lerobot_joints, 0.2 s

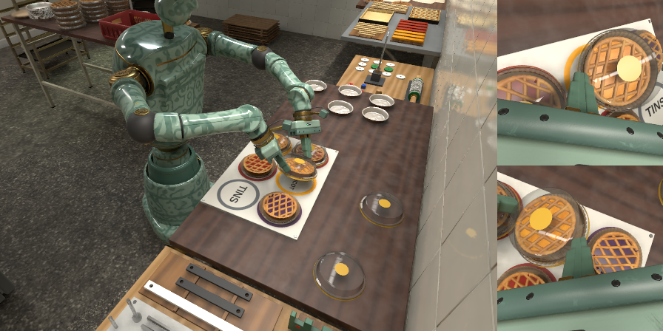R joints 110 44 -99 89 -123 66 0, 681 -223 119, 57 15 -81, 50 -84 19, 0. L joints 103 -3 -101 41 -87 52 -4, 712 -87 82, 38 -51 -77, -55 -79 25, 0. Torso joints 245. Base. Camera 904 -953 790, -33 68 -66, 90 44 0
{"right_j1.pos": 110.2, "right_j2.pos": 43.7, "right_j3.pos": -99.4, "right_j4.pos": 89.1, "right_j5.pos": -122.6, "right_j6.pos": 65.6, "right_j7.pos": -0.3, "right_grip.pos": 0, "left_j1.pos": 102.7, "left_j2.pos": -3.1, "left_j3.pos": -100.6, "left_j4.pos": 41.1, "left_j5.pos": -86.9, "left_j6.pos": 52.2, "left_j7.pos": -4.0, "left_grip.pos": 0, "t1.pos": 244.6, "forward.pos": 0.0, "left.pos": 0.0, "turn_left.pos": 0.0}

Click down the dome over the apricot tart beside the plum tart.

{"right_j1.pos": 108.9, "right_j2.pos": 44.4, "right_j3.pos": -98.5, "right_j4.pos": 89.5, "right_j5.pos": -121.8, "right_j6.pos": 63.8, "right_j7.pos": 0.2, "right_grip.pos": 0, "left_j1.pos": 103.4, "left_j2.pos": -4.1, "left_j3.pos": -101.3, "left_j4.pos": 40.5, "left_j5.pos": -87.4, "left_j6.pos": 53.1, "left_j7.pos": -4.2, "left_grip.pos": 0, "t1.pos": 244.7, "forward.pos": 0.2, "left.pos": 0.2, "turn_left.pos": 0.0}
